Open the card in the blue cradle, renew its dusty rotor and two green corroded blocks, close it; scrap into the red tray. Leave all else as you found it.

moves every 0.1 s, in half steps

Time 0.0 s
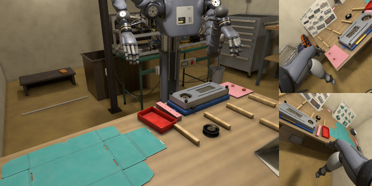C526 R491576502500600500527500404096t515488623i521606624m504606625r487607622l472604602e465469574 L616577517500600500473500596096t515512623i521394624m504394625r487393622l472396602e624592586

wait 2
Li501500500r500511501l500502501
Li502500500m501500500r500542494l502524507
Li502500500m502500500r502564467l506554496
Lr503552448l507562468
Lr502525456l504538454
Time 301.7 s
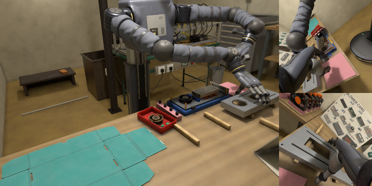C526 R621614447506599490550488414096t514475615i521618616m504621616r487622612l472617593e526559463 L619593495500600500587500550020t515471625i524436625m506435625r491460566l479461560e648535581

Rt501502502i500498502m500496503r500495504l500495505
Rt500502502i500498502m500497503
Ri500496503m500496503r500495504l500495504
Rt500503502m500495503r500494504l500493505
Ri500500499m500495503r500494504l500491506
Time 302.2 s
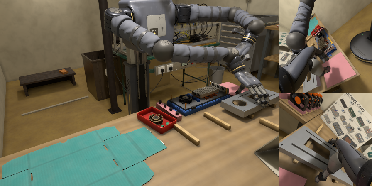C526 R621614447506599490550488414096t515478618i521617618m504616620r487616617l473608600e526559463 L619593495500600500587500550020t515471625i524436625m506435625r491460566l479461560e648535581

Rt500503501i500501499m500495503r500493503
Rt500503501i500501499m500496503r500498500
Rt500503502i500502500m500496503l500496502
Ri500501500m500495503l500496502
Rt500503502m500494502r500501500
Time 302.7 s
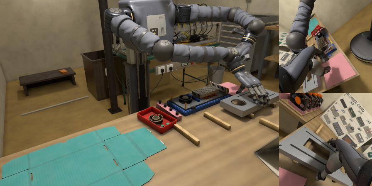C526 R621614447506599490550488414096t515481620i521618617m504610624r487612618l472600605e526559463 L619593495500600500587500550020t515471625i524436625m506435625r491460566l479461560e648535581

Rt500505502i500496502m500498500r500501500l500506497
Rt500514503i500492503m500496500r500499500
Rt500522504i500489504m500494500r500497501
Rt500522504i500490503m500491501
Ri500491504m500488502
Rt499517503r500497501l500499500
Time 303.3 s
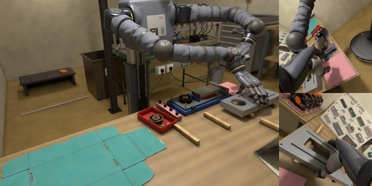C526 R621614447506599490550488414096t515488622i521613619m504610624r487612619l472605601e526559463 L619593495500600500587500550020t515471625i524436625m506435625r491460566l479461560e648535581

hold
Ri500490503
R500502500
R500500500
R500496500
R500488500
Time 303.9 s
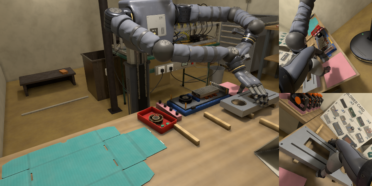C526 R621614447505599490550489414096t516489622i521613619m504610624r487612619l472604602e526558463 L619593495500600500587500550020t515471625i524436625m506435625r491460566l479461560e648535581

R500480500t497516503r501496501
R497468501
R489448502e492472479
R466444512
R428460523
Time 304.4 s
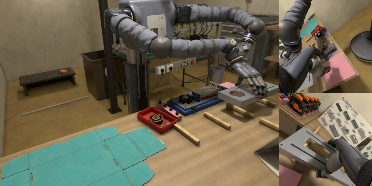C526 R616603448506599489550488414096t515488622i521613619m504610624r488611619l472604602e523554458 L619593495500600500587500550020t515471625i524436625m506435625r491460566l479461560e648536581

R399482533
R385494536
R385500536e420512459
R392502536e426508467
R403502533e435508475
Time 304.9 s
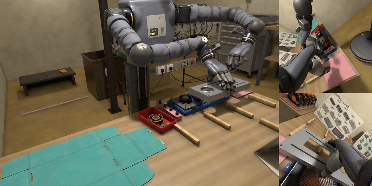C526 R587602457507599489550487414096t515488622i521612619m504610624r488611619l472604602e501557446 L619593495500600500587500550020t515471625i524436625m506435625r491460566l479461560e648535581

R415502529e444512484
R426500524501502503500t498516503m501488502r500497501e454508487
R438500520e463504491
R452502517e469504492
R464500512
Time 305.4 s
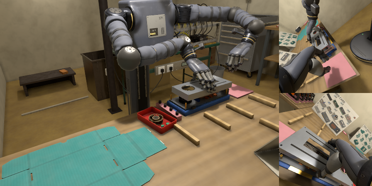C526 R570602463506599489549488414096t514488622i521612619m504610624r488611619l472604602e489559443 L619593495500600500587500550020t515471625i524436625m506435625r491460566l479461560e648536581

R476500508
hold
R497498501
hold
hold
Rt499515502i499491503r500496502
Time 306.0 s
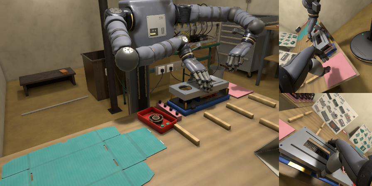C526 R568602463505599490549488414096t514488622i521612619m504610624r488611619l472604602e487560442 L619593495500600500587500550020t515471625i524436625m506435625r491460566l479461560e648536581

R499500497502498497500
R500502496502496497500
R499506497r500494502
R500508500
R500510500t497513502m501487501
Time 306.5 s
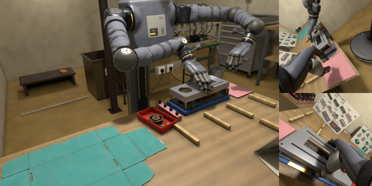C526 R568603463507599491551488414096t516489622i521613619m504610624r487611619l472604602e485560442 L619593495500600500587500550020t515471625i524436625m506435625r491460566l479461560e648536581

R500510500
R499510502
R499510502
R499510502
R500510500t496513502i500490504m501487502r500494502
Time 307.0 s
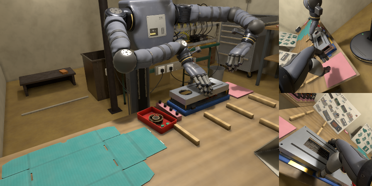C526 R568607463507599491551488415096t515489622i521613619m504610624r487611619l472604602e485562443 L619593495500600500587500550020t515471625i524436625m506435625r491460566l479461560e648536581

R500510500
R500510500
R500510500
R500510500
R499508502
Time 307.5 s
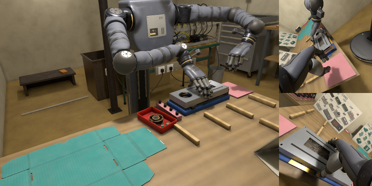C526 R568609463507599491551489415096t515488622i521613620m504610624r487611619l472604602e484564443 L619593495500600500587500550020t515471625i524436625m506435625r491460566l479461560e648536581

R499506502
R500506500
hold
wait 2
R498502499t498507501i500494502m501493501r500496501
Rt500501500i500499500m500499500r500499500
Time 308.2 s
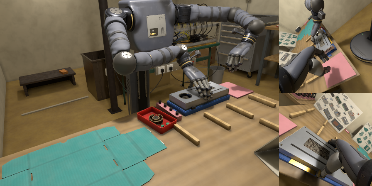C526 R568611463507599491551488415096t515488622i521613619m504611624r487611619l472604602e484564444 L619593495500600500587500550020t515471625i524436625m506435625r491460566l479461560e648536581

Rt500498499i500501499m500501499r500501499l500501499
Rt500497498i500502498m500502498r500502499l500503498
Rt499496498i500503498m500503498r500504498l500505497
Rt499494497i500508495m500509494r500507495l500509494
Rt500489494i500508494m500510493r500508494l499509493
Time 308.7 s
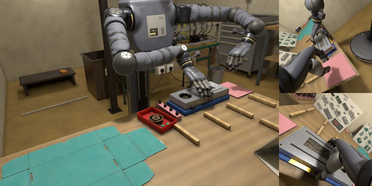C526 R568611463507599491551488414096t515482619i521620615m504617620r487617615l472612597e484564444 L619593495500600500587500550020t515471625i524436625m506435625r491460566l479461560e648536581

Rt502490495i500504497m500507494l499508494
Rt500493496i500499500
Rt500497498i500498502
R500496500e502492497
R500490500m500499501
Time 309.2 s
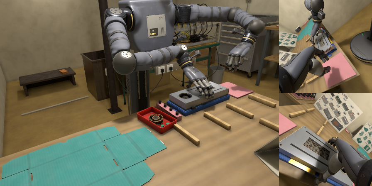C526 R568611463507599491550488414096t515473614i521621614m504622615r487622612l471618592e484564443 L619593495500600500587500550020t515471625i524436625m506435625r491460566l479461560e648536581

R499474502
R497450501
R479440489502492501500 L489500491500498500500
R440450467503480502500e411452472 L465500473500494500500
R409468449503470502500e357446476 L438500451500490500500
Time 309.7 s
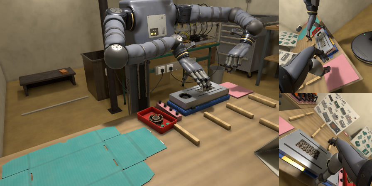C526 R560599458507599492559490420096t515473614i521620615m504621616r487622612l471618592e476557439 L614593491500600500585500553020t515471625i524436625m506436625r491460566l479461560e648536579

R393482441503466502500e328450495 L417500433500486500500
R388490441505464503500e320448519 L408500425500484500500
R390492442505462503500e325442541 L406502424500484500500
R393492441502462504500 L406504424498482499500
R391492440502464504500 L406502424498482499500e473492400
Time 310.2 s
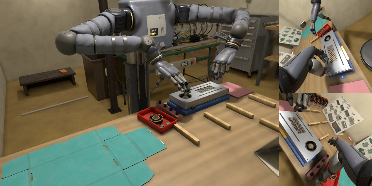C526 R530596442505600497583495445096t515473614i521620615m504621616r487622612l471618592e431542446 L590594470500600500576500565020t515471625i524436625m506435625r491460566l479461560e646536556

R393492441502464504500 L404502423500482500500e466492400
R397492442502466504500 L406502421500482500500e457494399
R408492447502470504500 L404502423497482501500e449494401
R419494456501472503500 L407502422497482501500e439496402
R431494463501474503500 L407502422500482500500e431498407
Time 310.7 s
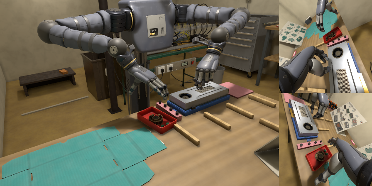C526 R505594428502600500595498470096t515473614i521620615m504621616r487622612l471618592e408533462 L564595449500600501565499576020t515471625i524436625m506435625r491460566l479461560e633534529

R442494468501478503500 L407502422500482500500e424498411
R452496474501482503500 L408504425498484499500e420500421
R462498481499486502500 L413502428497484501500e416500428
R477498488499492502500 L423506435497484501500
R490498496 L437520446498488499500
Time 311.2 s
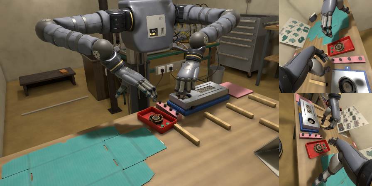C526 R495594423501600500598499482096t515473614i521620615m504621616r487622612l471618592e405532467 L542596431500600500554500584020t515471625i524436625m506435625r491460566l479461560e611534507

L457534463498492499500
L481546481500494500500
L495548492
R502500501 L501542498
L502528501
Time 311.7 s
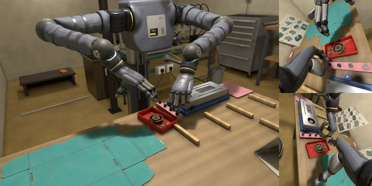C526 R494594423500600500598500482096t515473614i521620615m504621616r487622612l471618592e405532467 L536607426500600501550499587020t515471625i524436625m506435625r491460566l479461560e602541503

hold
hold
hold
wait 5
Rt500503502i501497503m500498501r500493503
Rt500508506i502491507m501494505r500464506l501482511
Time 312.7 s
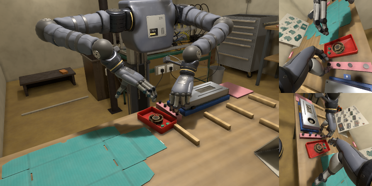C526 R494594423500600500598500482096t515474615i522619616m504620617r487617614l471617592e405532467 L536608426500600501550499587020t515471625i524436625m506435625r491460566l479461560e602542503

Rt498512508i502485509m502489507r501427483l504446512
Rt499512507i502488507m502488508r502430459l507426486
Rt501508504m501491505r506458451l507442458
Rt501504502r503490470l506474459
Rr500498492l502497477
